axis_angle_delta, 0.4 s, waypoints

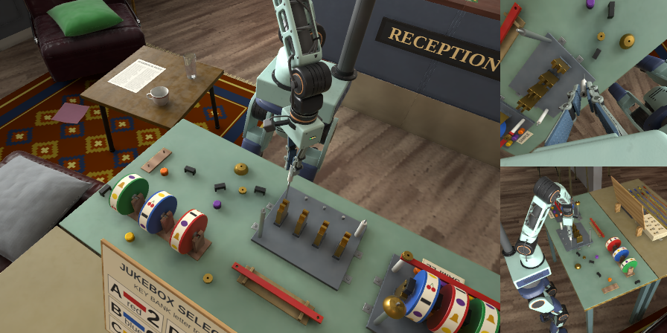R 345 136 162, 0 1 -100, -56 -83 -1, 14. Base. Camera 941 279 855, -59 -27 -76, -46 88 5

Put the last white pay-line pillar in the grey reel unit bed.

position: 0.2 -0.1 -0.7; rotation: 0.74 -0.67 0.09 0.7; gripper: 0.1
base: 0.0 0.0 0.0
